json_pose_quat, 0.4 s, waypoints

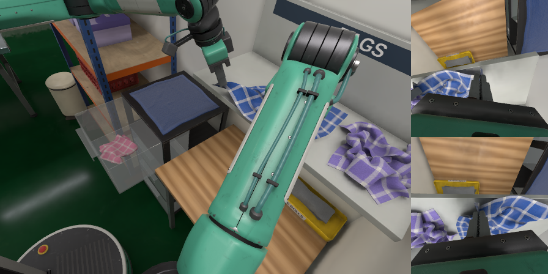R 799 -135 1253, 35 18 -92, -47 88 0, 2. L 733 54 1252, 38 -8 -92, 21 98 0, 2. Base. Camera 464 -350 1575, 34 56 -76, 90 -42 9
{"right": {"position": [0.799, -0.135, 1.253], "rotation": [0.193, -0.236, 0.951, 0.048], "gripper": 0.002}, "left": {"position": [0.733, 0.054, 1.252], "rotation": [0.197, 0.103, 0.975, -0.020], "gripper": 0.002}, "base": [0.000, 0.000, 0.000]}

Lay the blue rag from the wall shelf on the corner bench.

{"right": {"position": [0.716, -0.103, 1.250], "rotation": [0.223, -0.296, 0.926, 0.072], "gripper": 0.003}, "left": {"position": [0.668, 0.094, 1.248], "rotation": [0.230, 0.090, 0.969, -0.021], "gripper": 0.003}}
